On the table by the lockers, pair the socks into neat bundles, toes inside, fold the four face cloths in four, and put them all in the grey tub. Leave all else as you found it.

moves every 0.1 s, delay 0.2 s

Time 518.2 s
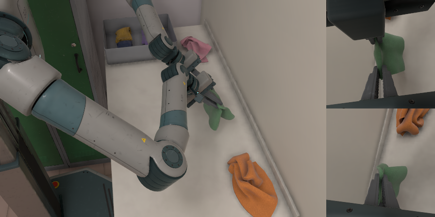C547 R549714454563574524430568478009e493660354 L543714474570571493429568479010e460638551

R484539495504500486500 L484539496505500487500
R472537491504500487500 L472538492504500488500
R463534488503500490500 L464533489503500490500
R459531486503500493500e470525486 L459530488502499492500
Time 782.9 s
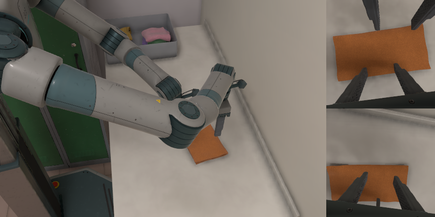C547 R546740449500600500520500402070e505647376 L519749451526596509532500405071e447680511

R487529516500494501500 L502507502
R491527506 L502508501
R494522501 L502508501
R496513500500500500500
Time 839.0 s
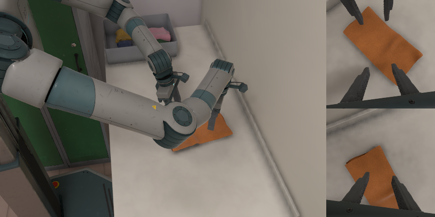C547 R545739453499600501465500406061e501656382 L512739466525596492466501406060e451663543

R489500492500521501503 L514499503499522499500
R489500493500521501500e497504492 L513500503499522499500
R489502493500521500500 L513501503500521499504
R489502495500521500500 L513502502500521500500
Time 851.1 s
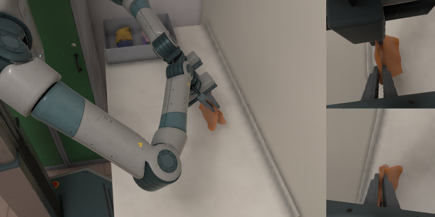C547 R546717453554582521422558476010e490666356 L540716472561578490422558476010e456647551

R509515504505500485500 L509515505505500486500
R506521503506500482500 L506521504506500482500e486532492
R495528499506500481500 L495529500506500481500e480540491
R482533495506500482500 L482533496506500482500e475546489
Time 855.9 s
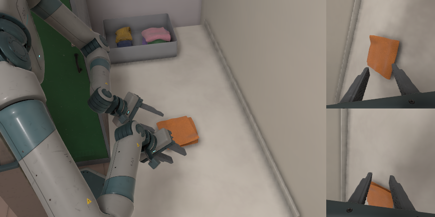C547 R509729407553581527420558483047e461657307 L491736453570568521451567445061e425695522

R514491487498499503504 L505497498485485496504
R513492489498500503500 L505497499486486496500
R511492490498500503500 L505498499486486495505
R510492490498500502500 L504499500487486495500
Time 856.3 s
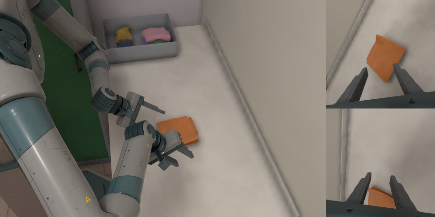C547 R514726402549583525418554481051e463650305 L493735452569570521464558426070e422697519

R509493491498500502503 L504499500487486495504
R508493491498500502500 L504500499487487495500
R507494491498499502500 L505500499487487495504
R507493492498499502500 L504500500486487496500
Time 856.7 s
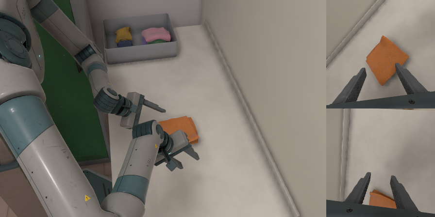C547 R518724398546585524416551480054e464646304 L495735452568570522480546414079e418700516

R507493492 L504500500487487495504
R507494493499500502500 L504501501487487495500e492505493
R506494493498500502504 L504502500487487495505
R506495494 L505503500487487495500
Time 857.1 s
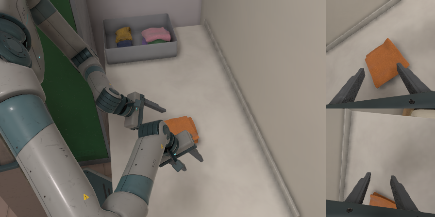C547 R521722395544587522415548478054e465642302 L497736451568570521498531405087e413703512

R505495495498500501505 L505503500487487495504
R504496495 L505503501487487495500
R504495496 L504503501487487495504
R503496496499500500500 L504505501487486495500
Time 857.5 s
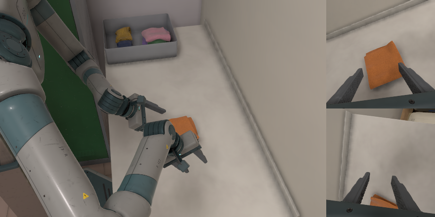C547 R523721393543588521414547477059e465641302 L498737451568570521512518402096e411704510

R503496498 L504505501488487495500
R501498499499500500500 L502504501491491497500
R500498500 L501501501
hold
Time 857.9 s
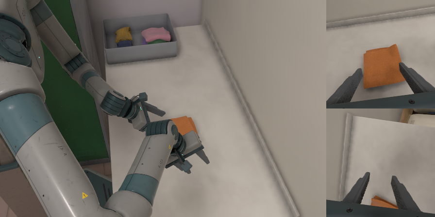C547 R524720392542588520414546477059e466640302 L500739451568570521527503404100e407706506

hold
hold
L500503501501500499496
L502509501501500497488
L505516501e501499501
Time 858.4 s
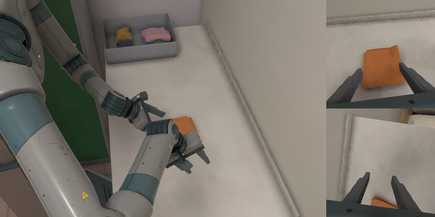C547 R524720392542588520414546477059e466640302 L501739451569570521529500404100e406706505

L508521502501500497500e502499501
L509521503e504498500
L509520504500500498500e504499500
L508515503
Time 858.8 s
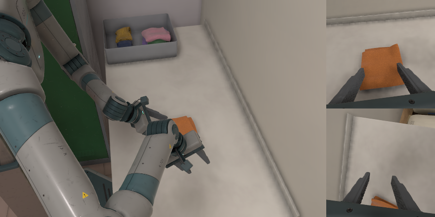C547 R524720392542588520414546477059e466640302 L503745452570567522530501404088e406706506

L506511503
L503506502
R499499500 L501503502500500500497
L500500501500500500509
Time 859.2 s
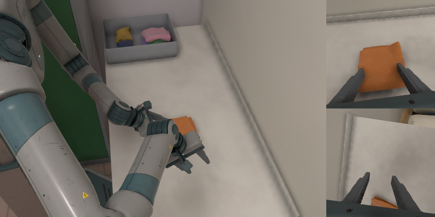C547 R524720392542588520414546477059e466640302 L506750452571566522530500404088e406706506

hold
hold
hold
hold
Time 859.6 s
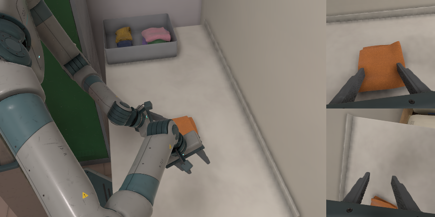C547 R524720391542588520414546477059e466640302 L506750453571566522530500404087e406706506

hold
L499500501
L500500501
L500501501
hold
L500500501500500500490
L500500501500500500490
L500501501500500500497
L500501501
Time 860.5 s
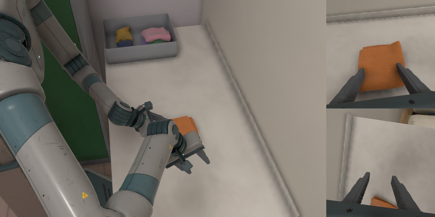C547 R524720391542588520414546477059e466640302 L506751453571566522530500404076e407706505

hold
L500500501
L500500501500500500490
hold
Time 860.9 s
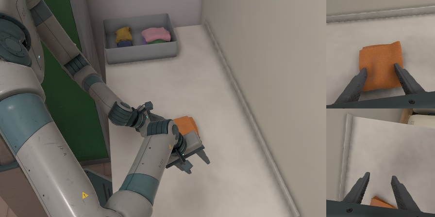C547 R524720391542588520414546477059e466640302 L506751453571566522530500404074e407706505

L500501501
hold
L500501501500500500490
hold
L500501501500500500497
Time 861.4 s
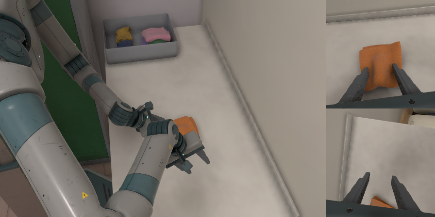C547 R524720391542588520414546477059e466640302 L507751453571566522530500404064e407706505

hold
hold
hold
L500501501499500500490
hold
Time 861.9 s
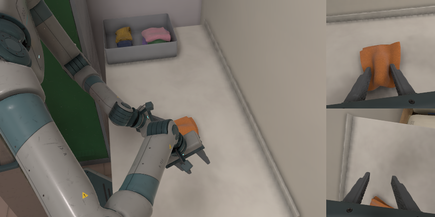C547 R524720391542588520414546477059e466640302 L507751453571566522530500404051e407706505

hold
hold
L500502501500500500490
hold
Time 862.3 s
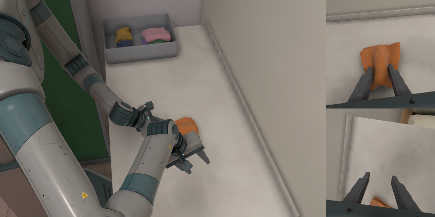C547 R524720391542588520414546477059e466640302 L507751453571566522530500405042e407706505

L499501501500500500497
L499501501
L500502501500500501490
L500502501500500501490
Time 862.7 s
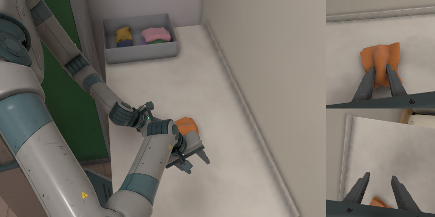C547 R524720391542588520414546477059e466640302 L507751453572566522530500405031e407706505

L499502502500500501497
L499502502500500500500
hold
hold
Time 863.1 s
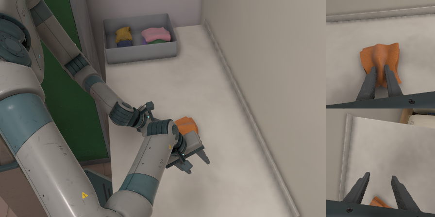C547 R524720391542588520414546477059e466640302 L507751453571567522530500405022e407705505

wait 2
L499495502500500501497
L500486503500500502504
L501474505500500503500
L502465507500500503500
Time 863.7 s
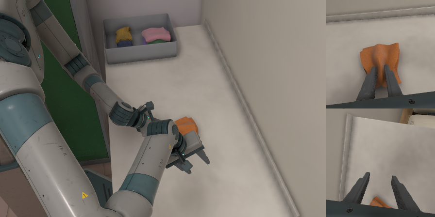C547 R524720391542588520414546477059e466640302 L507751453571567522530500404018e407705506

L503458510499498503500e514494505
L503456512499497502500e516493503
L504455515499494502500e518493500
L504456518499492502500e519493496
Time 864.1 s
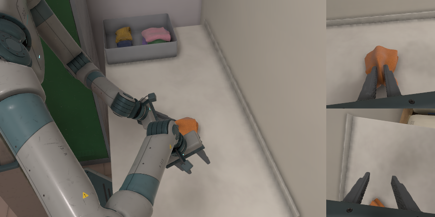C547 R525720391542588520414546477059e466640302 L508741455569569522530500405018e410705507

L504459520499491503500
L505463523499490502500
L505469527499490502500
L504474530499489502500
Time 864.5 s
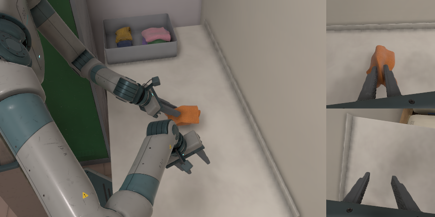C547 R524720391542588520414546477059e466640302 L510727460565571526537500407018e415702507

L504478533500489502500
L503483533500490502500
L502488528500492502500e510494506
L501492523499493501500e508495506
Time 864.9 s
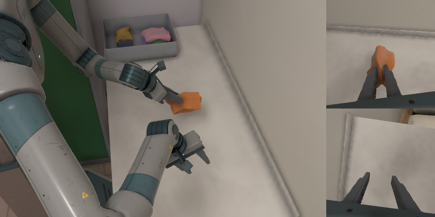C547 R524720391542588520414546477059e466640302 L512718469560573532547500412018e419700506

hold
L499497508
hold
L499499502
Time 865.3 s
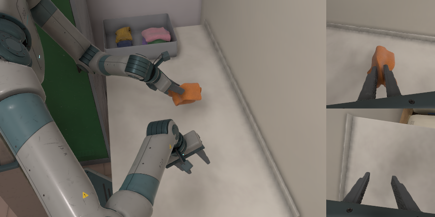C547 R524720392542588520414546477059e466640302 L514715477556575536554500416018e422699508

hold
hold
hold
hold
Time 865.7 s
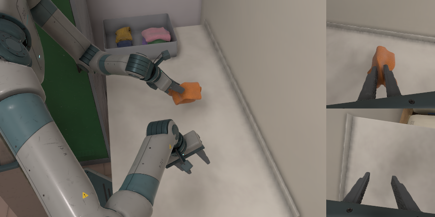C547 R524720391542588520414546477059e466640302 L514715478556575536554500416018e422699509

hold
hold
hold
hold
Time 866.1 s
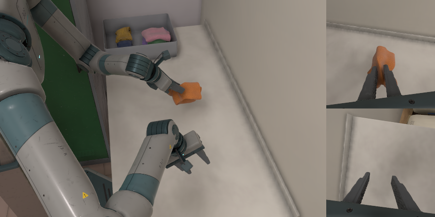C547 R524720391542588520414546477059e466640302 L514715478556575536554500416018e422699509

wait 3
L500498503501499500500
L503496508501498501500
L508493516501497501500e506497498
L512490524501497502500e507496498
L515487533502496502500e509495498
L518485541503495502500e512494499
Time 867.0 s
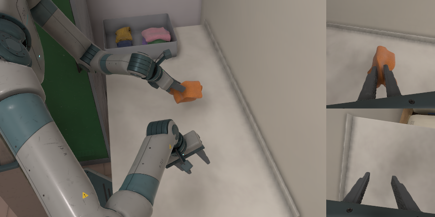C547 R524720391542588520414546477059e466640302 L515714480555575538555501417018e423698509

L520482550504493503500e514492499
L521480559504492503500e517490500
L520478569505492504500e518489502
L518478578505491505500e518488504
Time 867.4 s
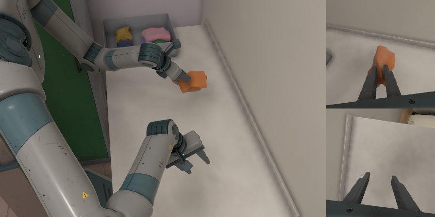C547 R524720392542588520414546477059e466640302 L522710492551575542560505420018e426697508

L514477586506490506500e519487505
L509478593506489506500e519486506
L502479599506489507500e518486508
L494482604506488508500e517486510
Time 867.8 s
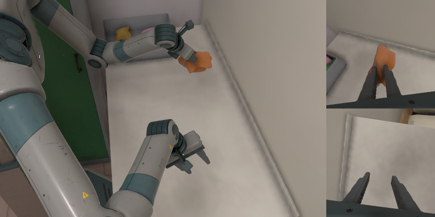C547 R525720392542588520414546477059e466640302 L529703516542575551566513426018e432693510

L485485607506488508500e515487512
L476489607506488509500e512489512
L468493605506488509500e509491512
L461498601506489509500e506493511
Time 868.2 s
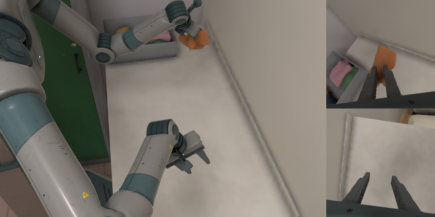C547 R525720391542588520414546477059e466640302 L530697549528575559574523436018e437689513

L455503594506489509500e503495510
L450507587506490509500e500497509
L447510578505491509500e498499507
L446514569505492509500e497501505
